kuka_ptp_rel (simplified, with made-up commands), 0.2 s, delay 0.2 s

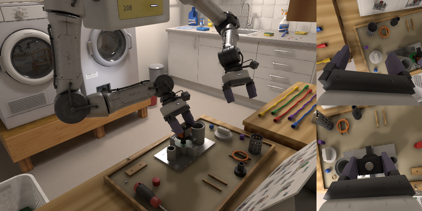R joints 5 18 -70 111 -26 -83 -108, 298 -12 128, 63 1 -77, 1 -100 0, 60. L joints 17 58 -61 123 15 -51 -132, 388 231 192, 54 -25 -80, -42 -91 0, 94. Torso joints 747. Base. Camera 761 -579 570, -65 62 -43, 70 71 -4

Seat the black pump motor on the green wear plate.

R: PTP_REL {A1 -0.05, A2 -0.02, A3 -0.06, A4 -0.89, A5 -0.15, A6 0.76, A7 0.45}
R: GRIP(53.6)
